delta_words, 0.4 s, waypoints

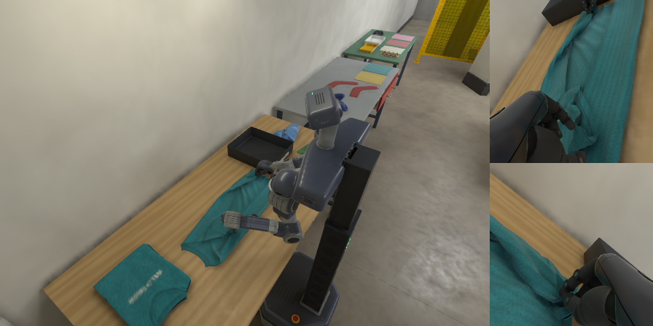R 84 1154 1270, -32 92 22, -76 -38 53, 0, tips 20 51 121, 26 58 127, 5 39 118, -10 43 56, -22 41 51. L -62 1120 836, -1 100 1, 18 1 -98, 19, tips 15 -23 125, 15 -71 125, 6 -44 74, -10 -40 66, -21 -39 59. Base. Camera 1987, 0 64 77, 100 0 0

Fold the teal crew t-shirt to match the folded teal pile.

R right 0 tipaway 0t501527482i493474489m500498498r500500500l500500500 L down 6 away 4 tipnear 1 cw 1t500499500i499500500m500500500r500500500l500500500 B500500500
